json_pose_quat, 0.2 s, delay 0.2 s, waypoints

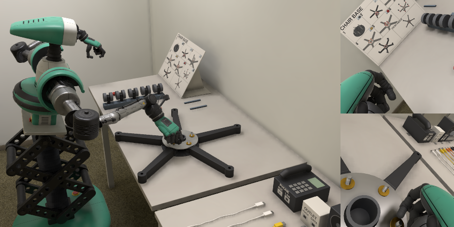R 501 -427 47, 11 6 -99, 51 -86 0, 9, tips 17 30 107, 18 63 108, 6 45 64, -10 42 57, -22 41 52. L 356 462 182, 1 1 -100, -97 26 -1, 21, tips 17 -22 107, 17 -72 108, 7 -44 75, -9 -40 66, -22 -39 60. Base. Camera -22 -1784 954, 31 83 -46, 93 -37 -3
{"right": {"position": [0.501, -0.427, 0.047], "rotation": [0.014, -0.963, -0.262, -0.058], "gripper": 0.009, "thumb": [0.017, 0.030, 0.107], "index": [0.018, 0.063, 0.108], "middle": [0.006, 0.045, 0.064], "ring": [-0.010, 0.042, 0.057], "little": [-0.022, 0.041, 0.052]}, "left": {"position": [0.356, 0.462, 0.182], "rotation": [0.008, -0.610, 0.793, -0.001], "gripper": 0.021, "thumb": [0.017, -0.022, 0.107], "index": [0.017, -0.072, 0.108], "middle": [0.007, -0.044, 0.075], "ring": [-0.009, -0.040, 0.066], "little": [-0.022, -0.039, 0.060]}, "base": [0.000, 0.000, 0.000]}

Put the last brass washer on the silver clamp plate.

{"right": {"position": [0.501, -0.427, 0.037], "gripper": 0.000, "thumb": [0.017, 0.033, 0.105], "index": [0.019, 0.059, 0.106], "ring": [-0.010, 0.042, 0.058], "little": [-0.021, 0.040, 0.053]}, "left": {"position": [0.356, 0.463, 0.182], "rotation": [0.006, -0.611, 0.792, 0.001], "thumb": [0.016, -0.022, 0.107], "index": [0.017, -0.071, 0.108], "middle": [0.007, -0.044, 0.074], "ring": [-0.010, -0.039, 0.064], "little": [-0.021, -0.039, 0.059]}}
